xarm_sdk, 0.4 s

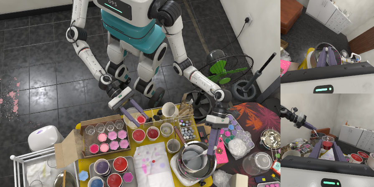R 467 374 241, 21 97 -14, 98 -21 0, 43. L 405 712 207, 82 33 -47, 57 -47 68, 9. Camera 791 590 1347, -36 -25 -90, -56 83 0
right.set_servo_cartesian([466.7, 374.5, 241.1, -178.4, -82.2, 76.3])
right.set_gripper_position(288)
left.set_servo_cartesian([404.8, 711.7, 207.3, 124.8, -34.6, 90.1])
left.set_gripper_position(58)

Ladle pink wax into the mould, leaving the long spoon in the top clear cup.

right.set_servo_cartesian([466.6, 374.4, 241.2, -178.4, -82.2, 76.3])
right.set_gripper_position(276)
left.set_servo_cartesian([426.0, 702.4, 230.3, 137.5, -41.5, 79.0])
left.set_gripper_position(44)
